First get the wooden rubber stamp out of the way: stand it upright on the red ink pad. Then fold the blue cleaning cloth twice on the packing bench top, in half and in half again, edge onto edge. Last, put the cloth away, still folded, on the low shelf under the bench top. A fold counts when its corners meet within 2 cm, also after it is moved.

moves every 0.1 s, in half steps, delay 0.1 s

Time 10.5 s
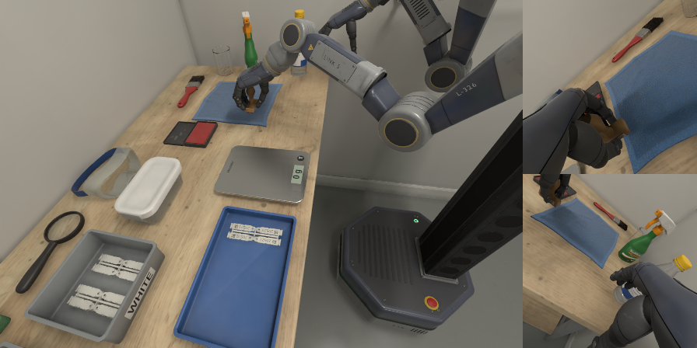C548 R550586457493600501403493524096t515488623i521606624m504606625r487607622l472604602e621591419 L479599412487599503595513473020t516469623i521434625m504434625r487434622l472437609e564577348

L405496474502502504500
L405498474
L405504474500502502500
L405510476500502502500
L417514479
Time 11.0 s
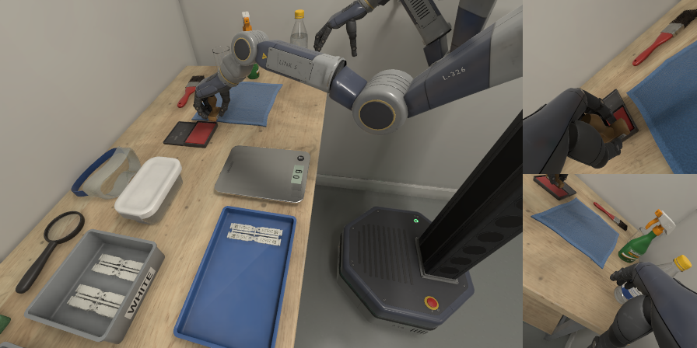C548 R550586457493600501403493524096t515488623i521606624m504606625r487607622l472604602e621591419 L455599406486599504595515471020t516469623i521434625m504434625r487434622l472437609e549566350

L436516483
L463512488
L487504495
hold
Lt501488497i499508499r500502499l500501500
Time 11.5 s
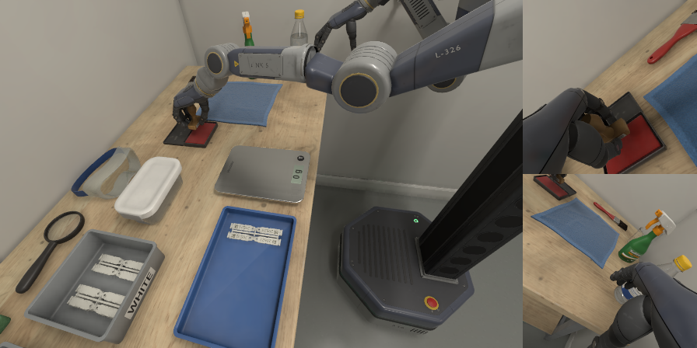C548 R550586457493600501403493524096t515488623i521606624m504606625r487607622l472604602e621591419 L440603402486599504594515471020t516469623i521434625m504434625r487434622l472437609e539554351

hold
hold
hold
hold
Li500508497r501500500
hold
